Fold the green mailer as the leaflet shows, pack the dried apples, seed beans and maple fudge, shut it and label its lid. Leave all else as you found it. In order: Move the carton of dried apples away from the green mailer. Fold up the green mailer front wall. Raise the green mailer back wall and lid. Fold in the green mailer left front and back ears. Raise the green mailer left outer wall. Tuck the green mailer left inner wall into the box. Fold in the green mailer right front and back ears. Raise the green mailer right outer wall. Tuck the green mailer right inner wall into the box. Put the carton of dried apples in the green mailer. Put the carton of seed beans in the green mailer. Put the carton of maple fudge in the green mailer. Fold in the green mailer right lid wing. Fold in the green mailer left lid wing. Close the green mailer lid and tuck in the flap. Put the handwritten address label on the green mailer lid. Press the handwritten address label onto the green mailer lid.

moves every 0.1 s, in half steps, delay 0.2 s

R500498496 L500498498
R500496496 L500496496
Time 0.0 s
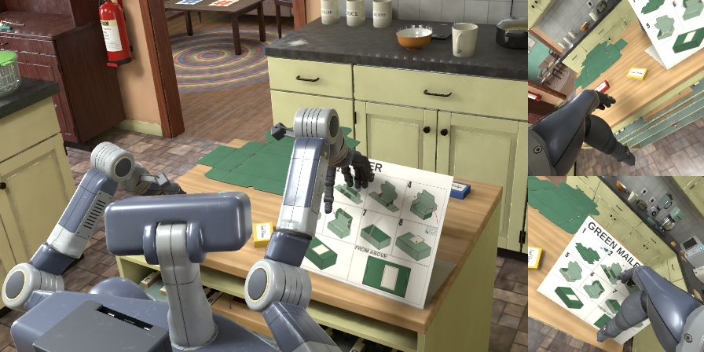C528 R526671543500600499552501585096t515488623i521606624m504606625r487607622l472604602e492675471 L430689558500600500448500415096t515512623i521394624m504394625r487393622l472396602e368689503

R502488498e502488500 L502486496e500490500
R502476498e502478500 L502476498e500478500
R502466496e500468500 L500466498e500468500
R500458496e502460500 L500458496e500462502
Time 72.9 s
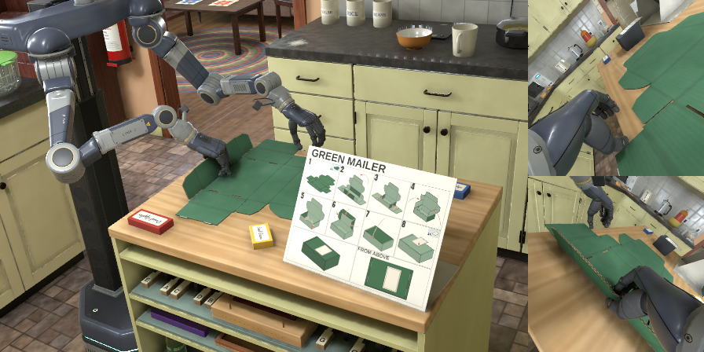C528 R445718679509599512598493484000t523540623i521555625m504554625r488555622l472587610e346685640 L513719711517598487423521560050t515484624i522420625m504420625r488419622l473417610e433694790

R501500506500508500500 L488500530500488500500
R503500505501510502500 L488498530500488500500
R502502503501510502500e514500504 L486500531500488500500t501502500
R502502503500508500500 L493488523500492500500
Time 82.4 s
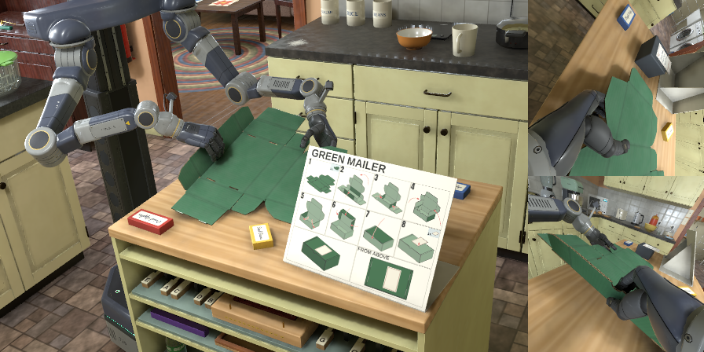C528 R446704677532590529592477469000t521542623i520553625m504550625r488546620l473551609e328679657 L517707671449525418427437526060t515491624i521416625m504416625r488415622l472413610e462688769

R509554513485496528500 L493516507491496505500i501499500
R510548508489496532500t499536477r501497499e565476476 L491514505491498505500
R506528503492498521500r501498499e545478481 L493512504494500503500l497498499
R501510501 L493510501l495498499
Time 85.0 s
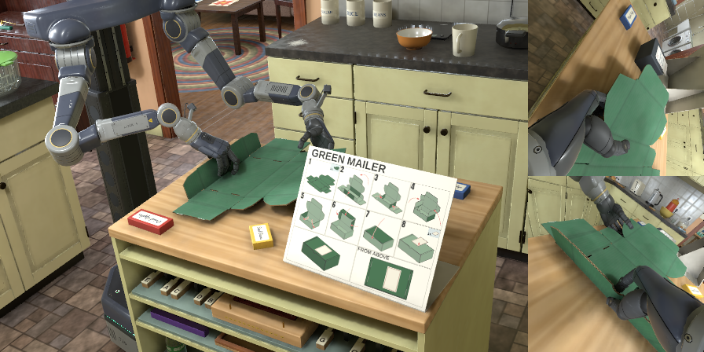C528 R448719679510598514596494474011t522542623i521554625m504581627r488545620l473551609e343678654 L513707674449518416427439531061t515491624i521414625m504416625r488415622l469407608e456694774

Rm499518501 L459464524490518468500i500505500l506507502
Rm499520501 L462476521490518468500l509507502
Rm498520501 L462482521489518467500i500507500l506504501
Rm498519500 L461484522489520467500i500507500
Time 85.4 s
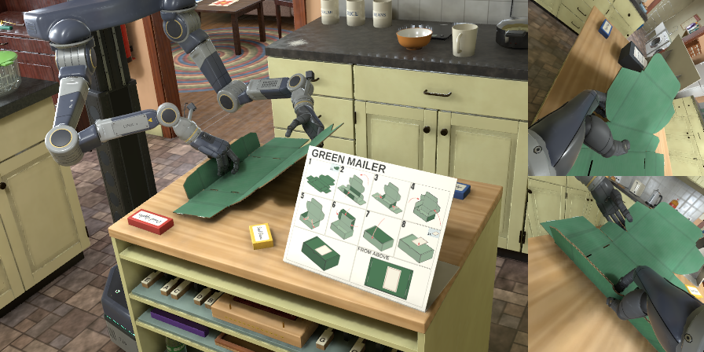C528 R448718679510599514596494474011t521542623i521554625m504581625r488545620l473551609e342678654 L506699679446524419420457541062t515491624i521412625m504416625r488415622l466409608e452698778

Rm498512501 L456490526487520468500i500507500
R497504503501500501500 L453496526486520470500i500507500l501501500
R496504504496502490500m501484501 L455500525486518472500
R493504504490504477500m501482501 L458506525486516475500
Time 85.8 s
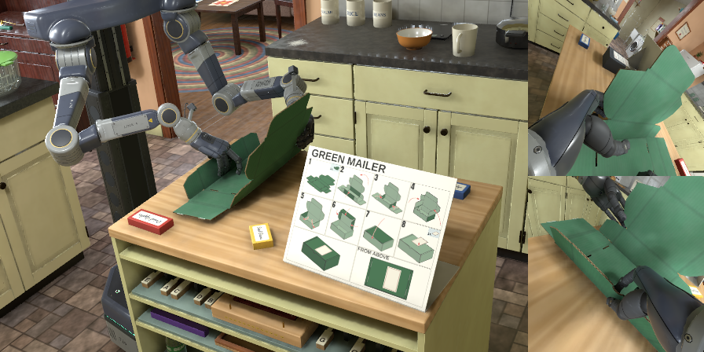C528 R448719679510599514596494474020t522542623i521554625m502599626r488545620l473551609e343678654 L498696684442531424418481554061t515491624i521414625m504416625r488415622l472412609e446701782

R493502504486504472500m501486500 L458514528487516482500
R493500504486504472500m501495500 L456520529491514490500i500504501
R494500505484504471500 L456522526492512488500
R494500505486506470500 L458522522491512484500
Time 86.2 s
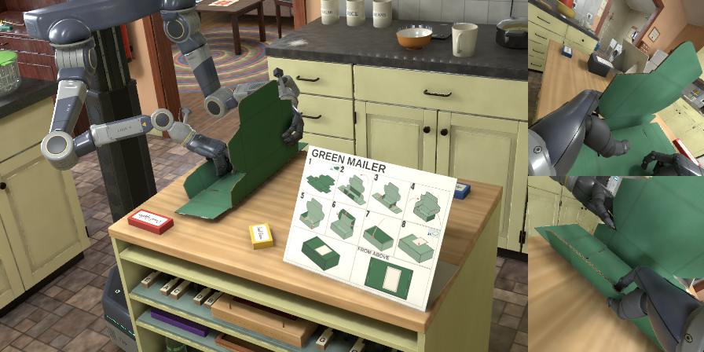C528 R447719680523597507594479473012t521542623i521554624m503583627r488546620l473551609e335685660 L489698690439534428424502565060t515491624i521417625m504415625r488415622l473413609e439705786

R494498505486506470500 L462520518488510478500i500501500
R493498504486504470500 L467520517488508475500
R494498505486504470500 L468520516487508474500i500499499r500502500
R495496507487504471500 L471520513488508475500i500498499
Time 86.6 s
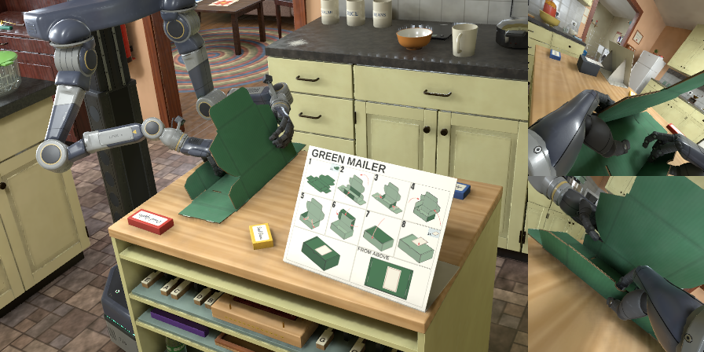C528 R446720680546589493585454474011t521542623i521554624m504582627r488548621l473551609e322697680 L480703696439538430431518570059t515491624i521419626m504415625r488414622l473413609e429708789

R498496507491502481500 L480512508494504484500i500497499
R501496504 Li500497500r500503500
hold
hold
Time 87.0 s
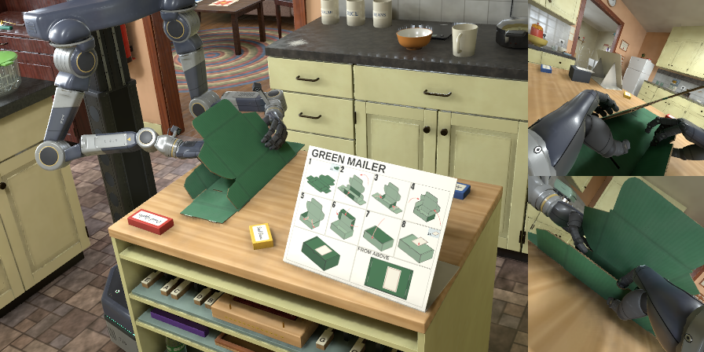C528 R446719680559579485576439477011t521542622i521554625m504582627r487549622l473551609e318701692 L476706698442542430438533571060t515491624i521417625m504415625r487413622l473413609e425709791

Lr500504500
hold
R499498501503500500500t496513495i499491496m500492498r500499500l500502500 L501498501501500504500t500495500i500505500m500504500r500501500l500505500
R499498499508500506500t494495502i500502501 L516486499506492519500t500494500m500505500
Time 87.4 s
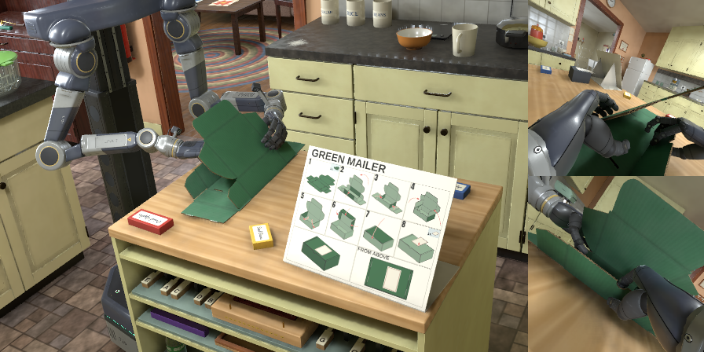C528 R446719680559579485576439477011t521542622i521554625m504582627r487549622l473551609e318701692 L476706698442542430438533571061t515491624i521415625m504415625r487414621l473413609e425709791

R502498496513498515500m500492499 L534474493514482533500i500505500m500505500l500505500
R503498497515496522500m500494500r501499499 L549466485518478538500t500496500i500505500m500499500l500499500
R506498497513496526500i500501500m500495500 L558466477517476536500t500496500i500505500r500499500
R506498497511496527500m500494500e545458416 L569470469518474532500t500500501i500500501m500501500r500501500l499500500
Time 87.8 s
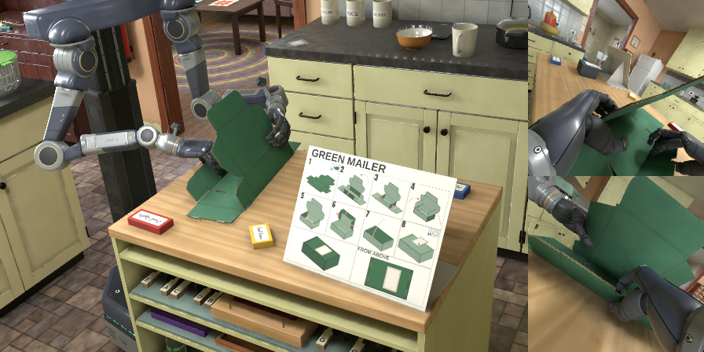C528 R446719680553584492581447474013t516536625i521555625m504573626r487550622l473552609e319699685 L481702696442537428428516567051t515486624i521421625m504419625r487415621l473419609e427708790

R504496499511496527500m500494500 L578478464518474529500t501484498i500508499m500507499r500503500l500501500
R503498497511496527500m500494499 L578486475522478524500t503466490i499518496m500513498r500505500l500502500
R506500497513496529500m500494499r500499500 L572494499525482518500t504455481i499526492m500516496r500507500l500503500
R506498497513496529500m500495500 L563498540528492504500t499513502i500494501m500500501r500507500l500504500e558474501
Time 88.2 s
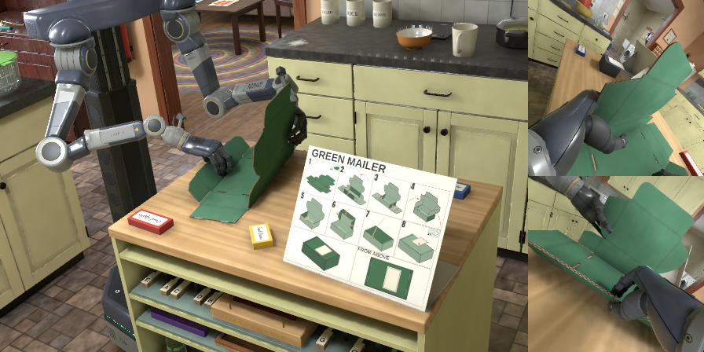C528 R447719680535594501590467473010t515536625i521556625m504566626r488551622l473553609e328690667 L497697689447534422416489553037t516476624i521427625m504422625r487417621l473418609e439705785

R504498499511496527500m500496500 L551502570533502492500t497529508i501485503
R503500497511496527500m500495500r500498499 L528508561536506480500t497534507i501483503
R504502499513496529500m500495500 L500516530539510475500t499513502i501494501
R504502496513496529500m500495500 L484520506542512472500t500501500i500500501
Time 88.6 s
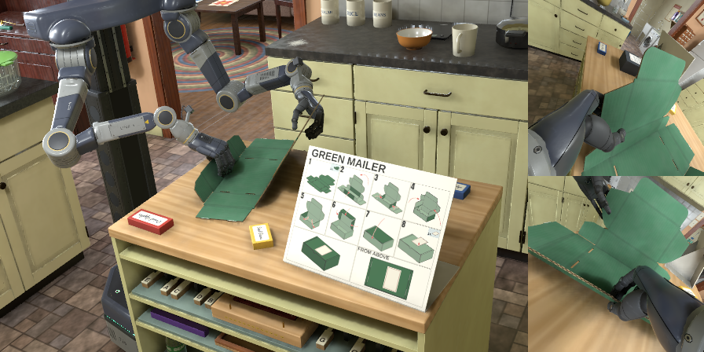C528 R448719679514598511596489474007t515536625i521556625m504560625r487552623l473553609e339680656 L510698698450551430414478545035t515477624i521427625m504426625r487424621l473422609e451699784

R504504496514496528500m500495500 L478522496544512471500i500503500
R504504496514496528500m500495500r500498499 L475524493544512471500
R503504497511496527500t501511497i500496499m500499499 L475524493539510475500
R500502500508498517500t503528488i499487495m500495497r501496498e530480494 L483514496523506484500
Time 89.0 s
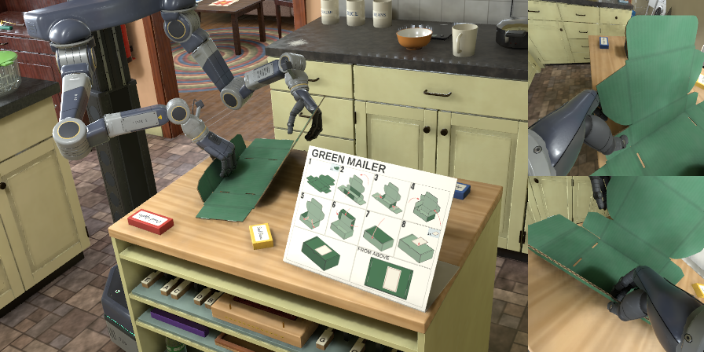C528 R449719679493598521597511477005t515535625i521556625m504554626r487552622l473553609e350672651 L507704701459579455413481546043t515482624i521425626m504425625r487424621l473422609e455697784

R499502501t506541477i499479490m501491494r501494498 L492504500509502495500
Rt506541475i498476488m501488493r502493497
Ri499476487m501488493
hold
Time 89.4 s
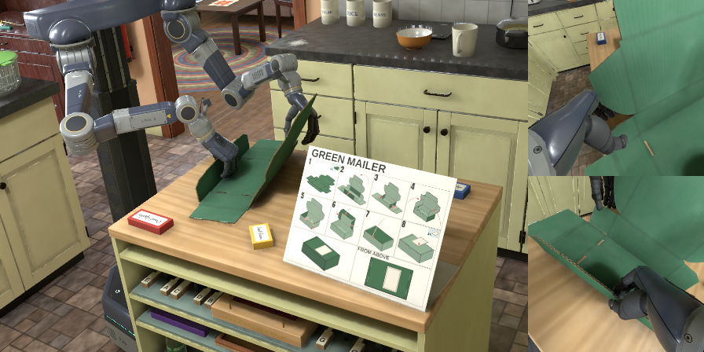C528 R449719679483595525595522480000t516541623i519555625m504554625r487551622l473553609e357668649 L505707701466588468413482546042t515482624i521425625m504425625r487424621l473422609e456696783

Rt505539476
Ri498477488
R499504501 L494510508500496500500t500496500i500503500m500501500r500503500l500503500
R499510501 L488530522500486500500t501483497i500509498m500505499
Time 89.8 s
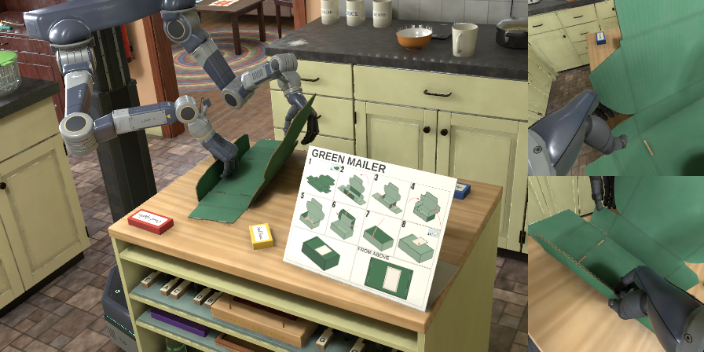C528 R449719679483595525595522480000t517541623i521554625m505553624r488550621l473553609e356668649 L505707701465588468413482546042t515482624i521425625m504425625r487424621l473422609e456696783

R499512501 L477532532500484497500t503468491i499517496m500509498
L466514534500488494500t503466487i499518495m500511497
L455494525502492490500t499513503i500493502m500498501
L441482513502498485500t497527507i501487503
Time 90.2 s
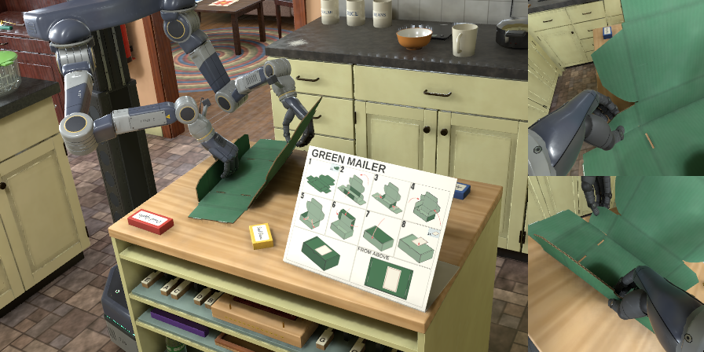C528 R449719679484596525596521479000t517541623i521554625m505553624r488550621l473553609e356668649 L501712705470589466409484538010t517459619i521437623m504432624r487427621l473425609e450700785

Rt503539475m500490495r500495498 L435476494502502482500t497530507i501486502
L438478473502502479500t499511502i501493501
L445486455502502479500t500501500
L455496441502502479500i500501500e505496487
